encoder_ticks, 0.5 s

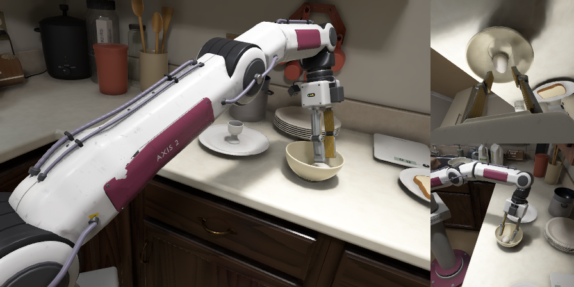R joints 60 61 30 159 -96 93, 268 -627 81, -37 -8 -93, 42 -90 -9, 50. Camera -266 -109 413, 83 -34 -44, -33 -94 9
2731,2738,2387,3856,954,3108,50

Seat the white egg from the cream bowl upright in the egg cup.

2736,2725,2473,3867,1016,3135,50
